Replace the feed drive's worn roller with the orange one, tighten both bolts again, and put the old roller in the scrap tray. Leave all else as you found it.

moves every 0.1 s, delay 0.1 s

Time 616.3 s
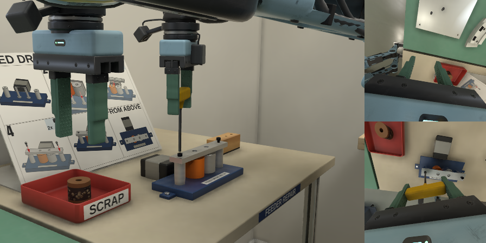C511 R495533443500600500513500599079e556475492 L466530374500600500419500558050e497483304

R501500500500444500500e499506502
R500500500500444500500
R500500500501445500500e499505500
R501500500500445500500
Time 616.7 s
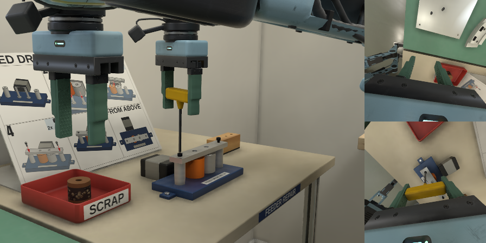C511 R495533443500600500436500577079e555477493 L466530374500600500419500558050e497484304

R501500500500444500500e500502501
R500501501500444500500
R500500500500444500500
R500501500500444500500e500503501
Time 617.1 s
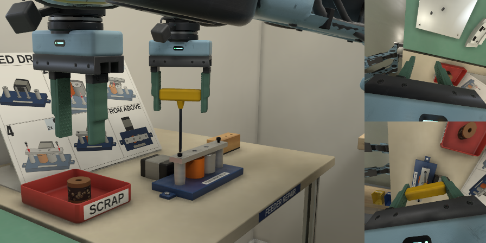C511 R495532443500600500400500505079e555479493 L466530374500600500419500558050e497484304

R500500500501444500500
R500500500501445500500
R500500500500445500500e500504501
R500500501499444500500
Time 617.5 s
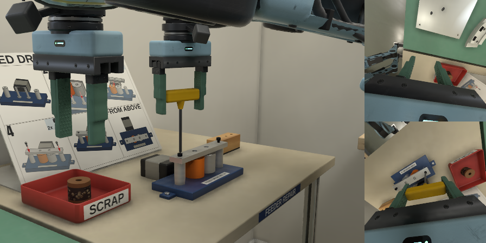C511 R496533443500600501428501430079e555481493 L466530374500600500419500558050e497484304

R500500501500444500500
R500500500500444500500e500501500
R499500499500448500500
R499501500500467500500
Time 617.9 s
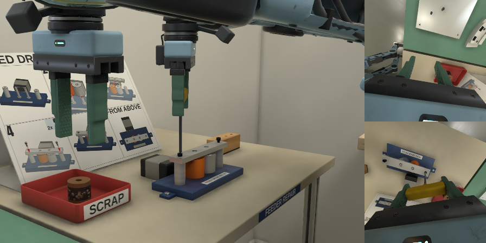C511 R496533443500600500503500400079e555482493 L466530374500600500419500558050e497484304

R500503500500488500500
R500504501
R500504500
R500503500500500500500
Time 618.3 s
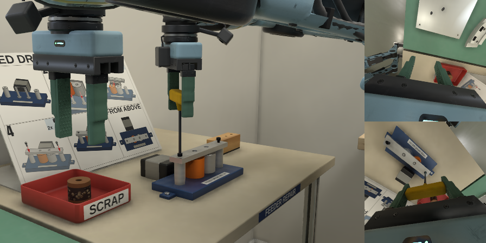C511 R495534443500600500532500405079e555483493 L466530374500600500419500558050e497484304

hold
hold
R500501500500523500500
R500501500500546500500e500498500
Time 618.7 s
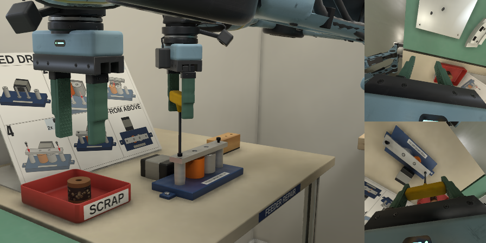C511 R495534443500600500529500404079e555484493 L466530374500600500419500558050e497484304

R500501500500555500500
R500501500500556500500e501495500
R501501500500557500500
R501501500500557500500
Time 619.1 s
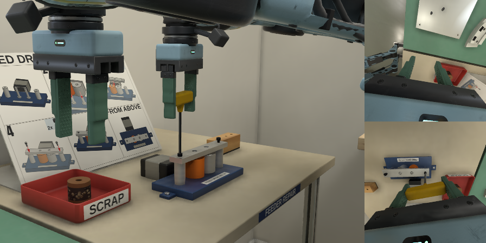C511 R495534443500600500452500412079e555482493 L466530374500600500419500558050e497484304

R500501500500557500500e500496499
R500501500500554500500
R500501500500536500500
R500501500500516500500
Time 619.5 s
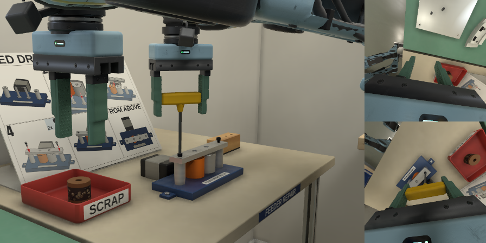C511 R495534443500600500405500469079e555481493 L466530374500600500419500558050e497484304

hold
hold
R501501500500495500500
R501500500500488500500
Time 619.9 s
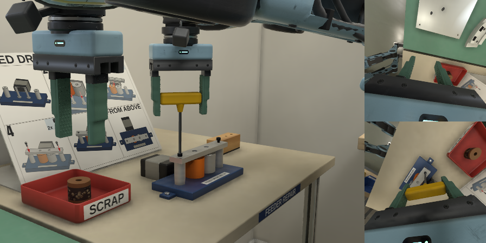C511 R495534443500600500404500473079e555481493 L466530374500600500419500558050e497484304

R501494500500489500500
R501487502500493500500
R506485509500487500500e505491508
R513490517500475500500e510495519
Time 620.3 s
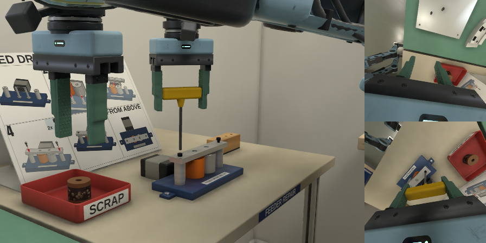C511 R496531444500600500409500460079e555480493 L466530374500600500419500558050e497484304

R519495527500463499500e516499529
R523499533500454499500e520502534
R526500535500450500500e524505537
R526500535500449500500e526507536
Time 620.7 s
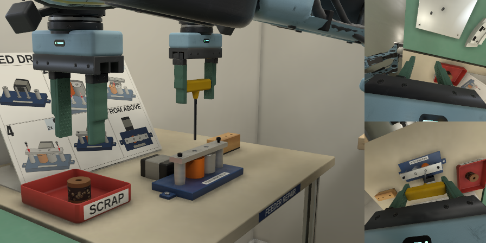C511 R503529454500600500438500421079e561479505 L466530374500600500419500558050e497484304

R525500535500450499500e526506532
R524501533501453499500e525506528
R518503525500464500500e520506521
R511507516500477500500e513506513
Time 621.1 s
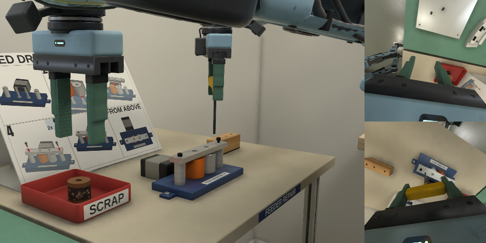C511 R515529470500600500513500401079e572482519 L466530374500600500419500558050e497484304

R505505508500488500500
hold
hold
hold
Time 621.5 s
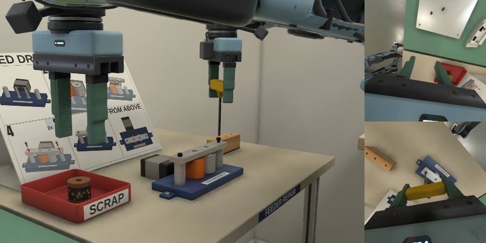C511 R517531473500600500528500404079e576484523 L466530374500600500419500558050e497484304

hold
R499501499
R499502498
R499503498
R500503499
R500504500
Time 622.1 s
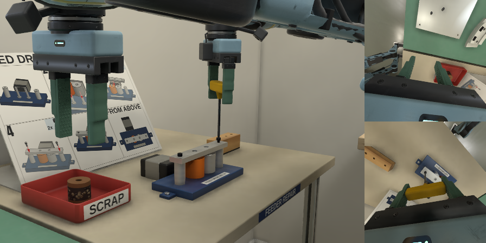C511 R516532472500600500528500404079e576484522 L466530374500600500419500558050e497484304

R500504500
hold
hold
hold
R500501500500523500500
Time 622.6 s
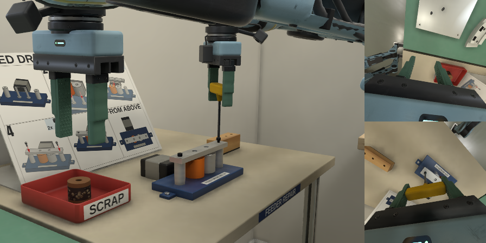C511 R516533472500600500528500404079e576485522 L466530374500600500419500558050e497484304

R500501500500546500500e500498500
R500501500500555500500
R500501500500555500500e501495500
R500501500500555500500
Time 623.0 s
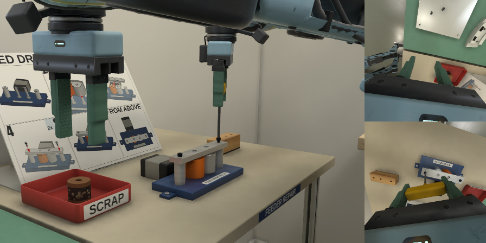C511 R516533472500600500476500403079e576484522 L466530374500600500419500558050e497484304

R500501500500555500500
R500501499499556500500e500495499
R500501499499556500500
R500501499499555500500
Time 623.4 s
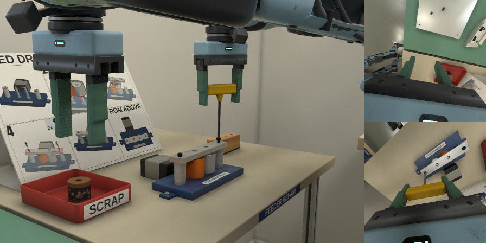C511 R516533472500600500413500452079e576482522 L466530374500600500419500558050e497484304

R500501499500555500500e500495499
R500501499499555500500
R500501499499555500500e500495499
R500501499499555500500
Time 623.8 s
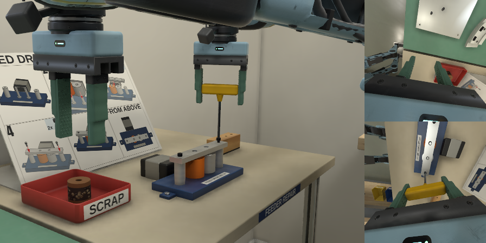C511 R516533472500600501405499531079e576480522 L466530374500600500419500558050e497484304

R499501499499555500500e501493499
R499501499499555500500
R499501499499556500500
R500501499499556500500
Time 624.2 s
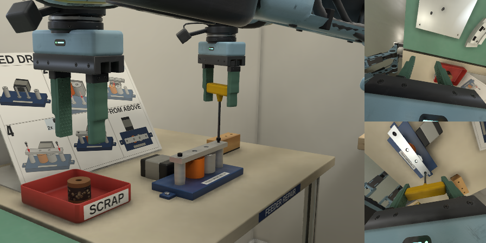C511 R516533472500600501457499590079e576477521 L466530374500600500419500558050e497484304

R500501499499555501500e502494500
R500501499499555501500
R499501500499555500500e501494499
R499501500498555500500
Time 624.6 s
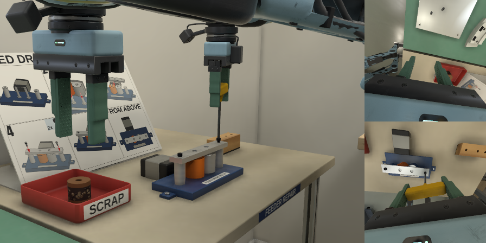C511 R516533472500600501537499593079e577475521 L466530374500600500419500558050e497484304

R500501500499556501500e502491499
R500501499499556501500
R500501499499555501500
R500501499499555500500e502493498
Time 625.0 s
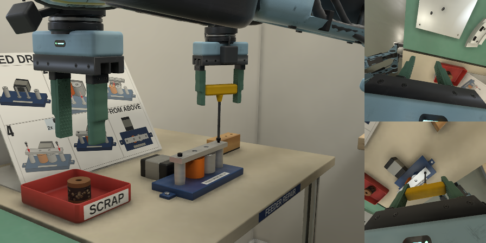C511 R516533473500600500593500536079e577471520 L466530374500600500419500558050e497484304

R500501499499551500500
R500501499499532500500
R500501499499512500500
hold
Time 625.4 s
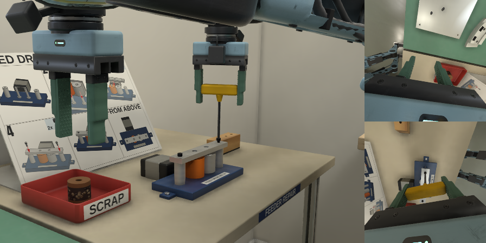C511 R516533473500600501595500469079e577469519 L466530374500600500419500558050e497484304

hold
R500497499
R500493499499496500500
R500493499500477500500e501498500
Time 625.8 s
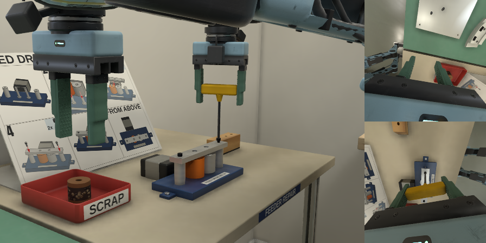C511 R516533473500600500595500468079e577468519 L466530374500600500419500558050e497484304

R500496500500456500500e499504501
R499500500500446500500e499509503
R499501501500445500500
R500500500500444500500
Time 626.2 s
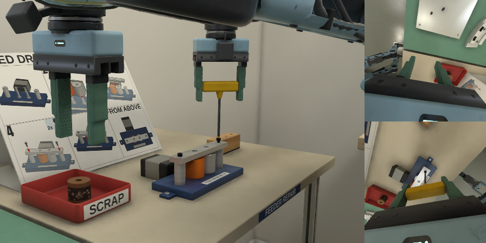C511 R516531472500600500595500530079e577470520 L466530374500600500419500558050e497484304

R500499500500444500500e499505501
R500500500501445500500
R500500499501445500500
R501501499500444500500
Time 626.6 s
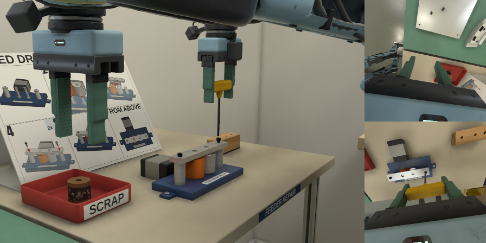C511 R516531472500600500543500590079e577473521 L466530374500600500419500558050e497484304

R500500500500444500500e499506501
R500500500500444500500
R500500500501444500500
R501500500501444500500e500504501
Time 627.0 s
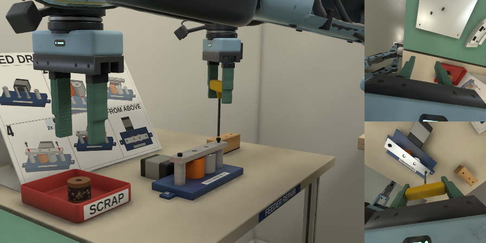C511 R516531472500600500463500593079e576477521 L466530374500600500419500558050e497484304

R501500500500444500500
R500500500500445500500
R500501501501445500500e498506500
R500500501501444500500
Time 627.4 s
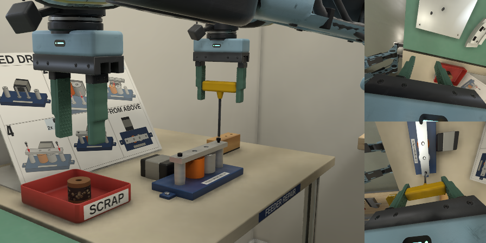C511 R516532472500600500407500536079e576480522 L466530374500600500419500558050e497484304

R500499500500444500500e499504500
R500499500500444500500
R500500500500444500500e499504500
R500501500500445500500
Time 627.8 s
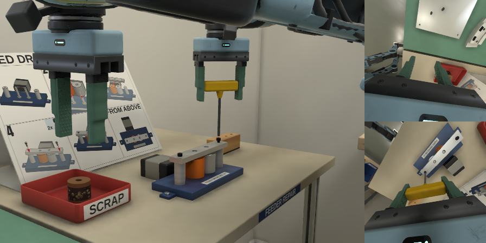C511 R516531472500600500411500455079e576482522 L466530374500600500419500558050e497484304

R500500501501445500500e500501500
R500500501501444500500
R500500500500444500500
R500501500500444500500e499505500
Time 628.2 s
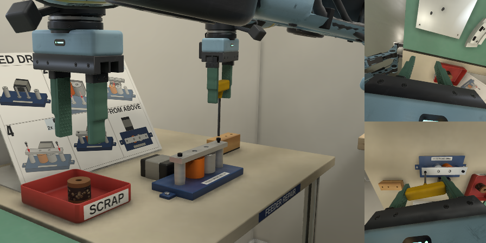C511 R516531472500600500472500404079e576483522 L466530374500600500419500558050e497484304

R500500500500448500500
R500499500500467500500
R500500500500488500500
hold
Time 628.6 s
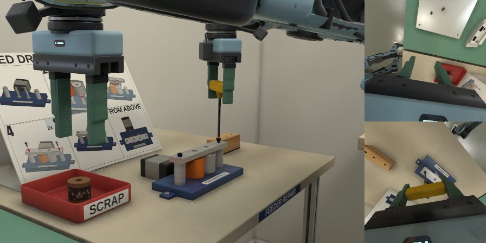C511 R516531472500600500531500405079e576485522 L466530374500600500419500558050e497484304

hold
R500501500
hold
R500502500
R500503500
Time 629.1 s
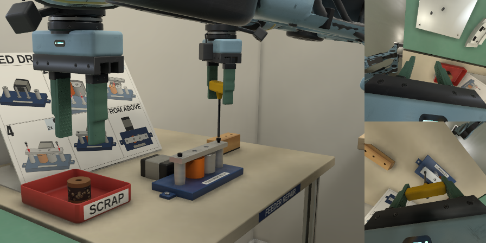C511 R516532472500600500531500405079e575485522 L466530374500600500419500558050e497484304

R500504500
R500504500500499500500
hold
hold
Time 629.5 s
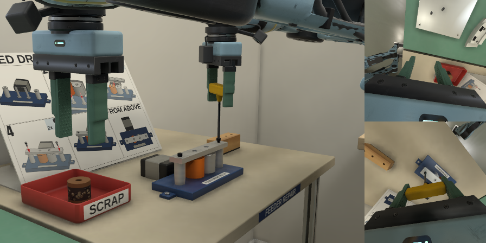C511 R516533472500600500532500405079e575486522 L466530374500600500419500558050e497484304

hold
R500501500500523500500e500497500
R500501500500546500500
R500501500500555500500
R501501500500556500500e501496500
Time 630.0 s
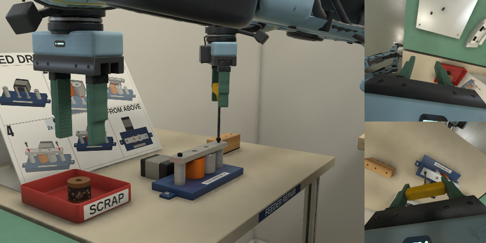C511 R516533472500600500500500400079e575485522 L466530374500600500419500558050e497484304

R501501500499556500500
R500501500499556500500e501495500
R500501500500556499500
R500501499500556499500
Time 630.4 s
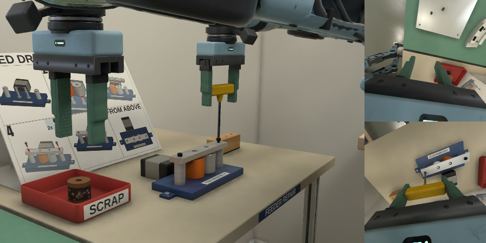C511 R516533472499600500426499432079e576484523 L466530374500600500419500558050e497484304

R500501499500555500500e501496500
R501501500500555500500
R500501500499556500500e501495500
R500501500499556500500
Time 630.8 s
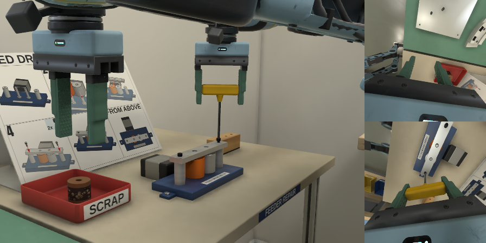C511 R516533472500600500400500508079e576482522 L466530374500600500419500558050e497484304

R500501500499556500500
R500501500500556500500e500495499
R500501500500556500500
R500501500499555500500e500492498
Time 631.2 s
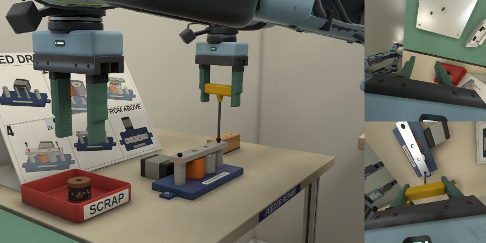C511 R516533472500600500439500579079e576480522 L466530374500600500419500558050e497484304

R500501500499555500500
R500501500499556500500
R499501500500556500500
R499501500500556500500e500493498
